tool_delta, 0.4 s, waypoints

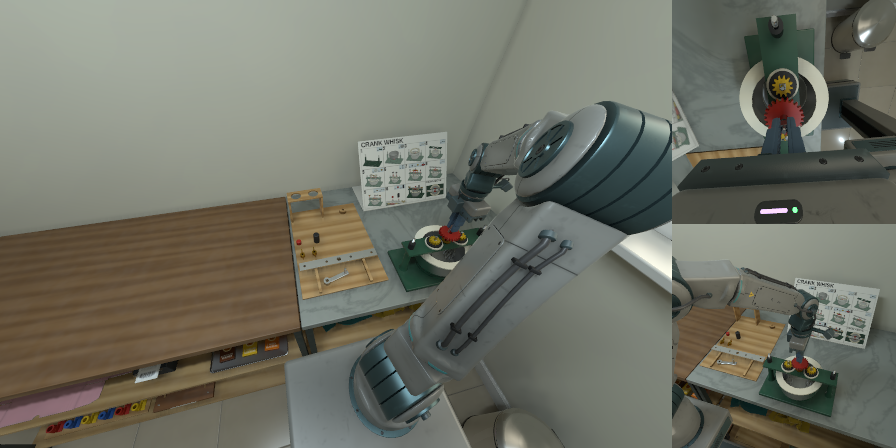R 358 494 472, -1 100 0, 22 0 -98, 9. Base. Head -14 46. Camera 696, 0 72 70, 100 0 0

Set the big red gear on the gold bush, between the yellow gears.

R501501504500500500491 B500500500
